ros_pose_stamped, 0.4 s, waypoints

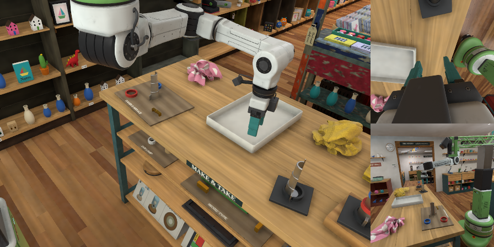R 710 -172 194, 0 -1 -100, -89 -45 0, 56. Base. Camera 86 -628 757, 48 63 -61, 82 -58 4
pose: {position: {x: 0.7097, y: -0.1725, z: 0.1942}, orientation: {x: 0.851, y: -0.525, z: 0.003, w: 0.001}}
gripper: {position: 0.0564}
base: {forward: 0.0000, left: 0.0000, turn_left: 0.000}

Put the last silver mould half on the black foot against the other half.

pose: {position: {x: 0.7009, y: -0.0199, z: 0.1914}, orientation: {x: 0.850, y: -0.527, z: -0.001, w: 0.000}}
